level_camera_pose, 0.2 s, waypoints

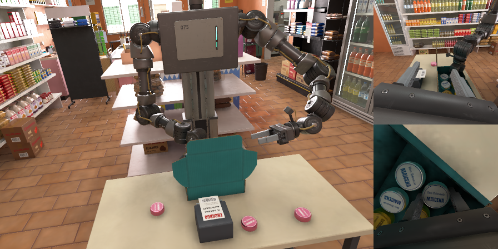R -12 714 920, -8 99 -12, -85 0 52, 57. L 240 472 833, -98 14 -12, -8 27 96, 72. Base. Camera 736, -3 42 91, 100 8 0
R497679480492599488415500552057 L560618458402514488492527596072 B500500500

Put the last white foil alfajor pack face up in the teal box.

R497679480492599488415500552072 L560618458402514488492527596032
